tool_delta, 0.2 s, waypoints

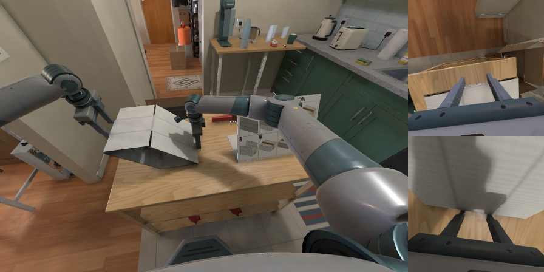R -33 626 515, 4 100 1, -14 0 99, 65. L -430 457 456, -5 98 20, -17 -21 96, 65. Base. Head -8 48. Camera 638, 0 75 67, 100 0 0

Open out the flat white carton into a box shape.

R500500502500500500501 L501498504508500490501 B500500500 E501500
